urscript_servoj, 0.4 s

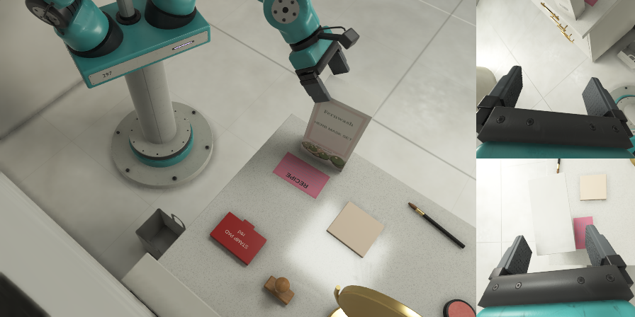R joints -38 53 64 -35 37 28, 775 191 1159, 60 30 -74, 45 -89 0, 84. L joints 0 -10 117 144 -30 -23, 469 289 1230, 71 6 -70, -43 -75 -50, 94. Camera 1127 -270 1756, -42 28 -86, 52 86 3
servoj([-0.6571, 0.9273, 1.1116, -0.6162, 0.6371, 0.4827]) # right
rq_move(27) # right
servoj([0.0003, -0.1664, 2.0429, 2.5051, -0.5167, -0.4067]) # left
rq_move(0) # left

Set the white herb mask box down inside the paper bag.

servoj([-0.6392, 1.0198, 1.0015, -0.5941, 0.6367, 0.4457]) # right
rq_move(54) # right
servoj([0.0005, -0.1664, 2.0428, 2.5061, -0.5165, -0.4079]) # left
